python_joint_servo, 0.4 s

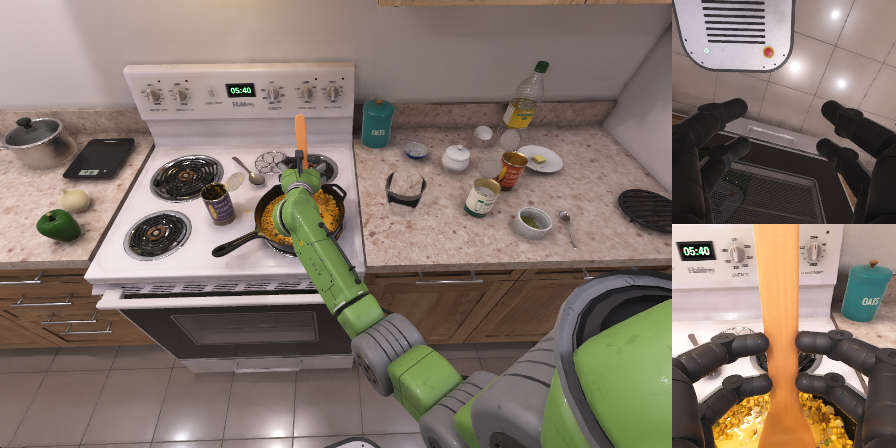R joints -15 6 38 59 118 49 -54, 764 -147 1098, 93 -28 -25, -29 -96 0, 17, tips 18 -18 129, 18 16 130, -18 16 130, -18 -17 129. L joints -3 -53 12 127 148 104 61, 166 192 826, 0 0 -100, 0 100 0, 59, tips 18 38 147, 18 -38 147, -18 -38 147, -18 38 147. Torso joints 800. Base. Head -18 50. Camera 104 -24 1643, 61 -20 -77, -31 -95 0
right.servo_j([-0.261, 0.113, 0.663, 1.035, 2.063, 0.857, -0.937])
right.gripper.move(0.017)
right.move_thumb(0.018, -0.018, 0.129)
right.move_index(0.018, 0.016, 0.130)
right.move_middle(-0.018, 0.016, 0.130)
right.move_ring(-0.018, -0.017, 0.129)
left.servo_j([-0.055, -0.925, 0.218, 2.209, 2.575, 1.814, 1.057])
left.gripper.move(0.059)
left.move_thumb(0.018, 0.038, 0.147)
left.move_index(0.018, -0.038, 0.147)
left.move_middle(-0.018, -0.038, 0.147)
left.move_ring(-0.018, 0.038, 0.147)
torso.move(0.800)
base.move(0.000, 0.000, 0.000)
head.move(-0.311, 0.872)

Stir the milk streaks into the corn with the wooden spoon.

right.servo_j([-0.290, -0.048, 0.732, 1.167, 2.043, 0.917, -0.966])
right.gripper.move(0.002)
right.move_thumb(0.018, -0.004, 0.122)
right.move_index(0.018, -0.009, 0.110)
right.move_middle(-0.018, -0.009, 0.109)
right.move_ring(-0.018, 0.007, 0.114)
left.servo_j([-0.063, -0.924, 0.218, 2.209, 2.573, 1.816, 1.063])
left.gripper.move(0.060)
left.move_thumb(0.018, 0.037, 0.147)
